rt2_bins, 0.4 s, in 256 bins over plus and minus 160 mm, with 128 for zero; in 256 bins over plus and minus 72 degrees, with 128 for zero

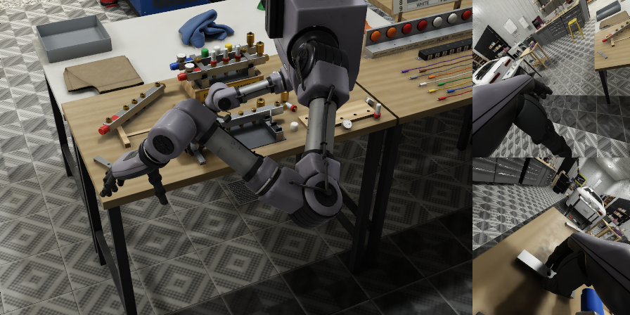R 307 -311 17, 4 1 -100, 95 31 4, 17, tips 15 28 124, 22 60 125, 5 59 125, -11 40 59, -27 39 53. L 480 400 458, 0 0 -100, -82 57 0, 96, tips 15 12 123, 26 -105 124, 5 -106 125, -16 -106 122, -40 -102 103. Base. Camera 429 1432 1335, -12 -78 -61, -99 16 -1

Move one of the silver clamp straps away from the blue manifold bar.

0 130 129 137 128 128 128 249 128 128 128 128 128 128 128 128 128 128 128 128 128 129 126 128 128 128 128 128 128 0 128 128 128 128 128 128 128 128 128 128 128 128 128 128 128 128 128 128
